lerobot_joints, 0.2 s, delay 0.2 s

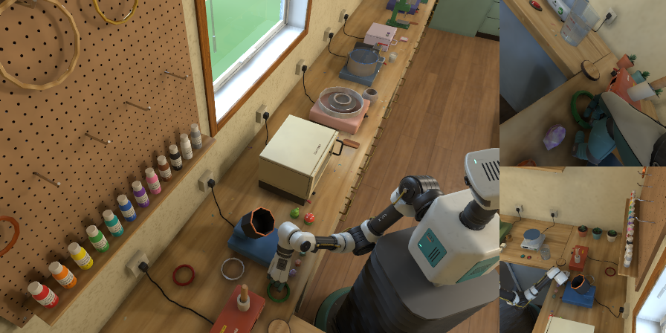R joints 19 3 104 32 -95 -51, 491 -164 0, 8 -4 -100, 52 86 0, 17, tips 17 25 107, 17 69 108, 6 43 75, -10 40 66, -21 39 60. Torso joints 369. Camera 755 329 1303, -18 -64 -75, -96 27 0
{"j1.pos": 18.5, "j2.pos": 3.0, "j3.pos": 103.7, "j4.pos": 31.6, "j5.pos": -94.6, "j6.pos": -50.7, "grip.pos": 17, "thumb_x.pos": 17.2, "thumb_y.pos": 24.6, "thumb_z.pos": 106.8, "index_x.pos": 17.0, "index_y.pos": 69.1, "index_z.pos": 107.7, "middle_x.pos": 5.9, "middle_y.pos": 43.5, "middle_z.pos": 74.5, "ring_x.pos": -10.1, "ring_y.pos": 40.0, "ring_z.pos": 66.3, "little_x.pos": -21.3, "little_y.pos": 39.1, "little_z.pos": 59.6, "t1.pos": 368.6}

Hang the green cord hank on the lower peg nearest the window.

{"j1.pos": 18.4, "j2.pos": 2.9, "j3.pos": 103.1, "j4.pos": 31.5, "j5.pos": -94.0, "j6.pos": -51.1, "grip.pos": 18, "thumb_x.pos": 17.2, "thumb_y.pos": 24.5, "thumb_z.pos": 106.8, "index_x.pos": 17.2, "index_y.pos": 68.8, "index_z.pos": 107.7, "middle_x.pos": 5.9, "middle_y.pos": 43.5, "middle_z.pos": 74.6, "ring_x.pos": -10.2, "ring_y.pos": 40.1, "ring_z.pos": 66.5, "little_x.pos": -20.5, "little_y.pos": 39.0, "little_z.pos": 60.1, "t1.pos": 368.5}
